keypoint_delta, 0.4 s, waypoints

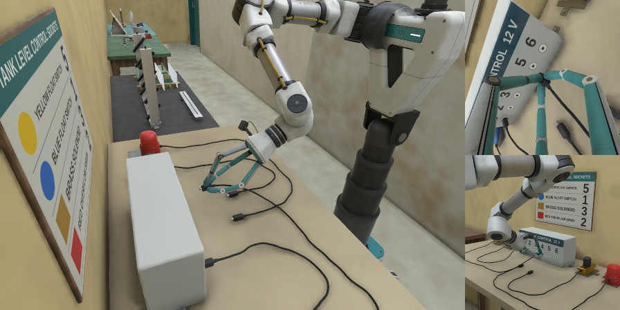R -51 458 573, -79 53 -30, 50 85 19, 7, tips 0 -7 198, 11 3 198, -11 3 199. Base. Camera 535, 1 53 85, 100 -3 0

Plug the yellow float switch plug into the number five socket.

R460521477503502499496490497t500507498i482493493m518493493 B500500500
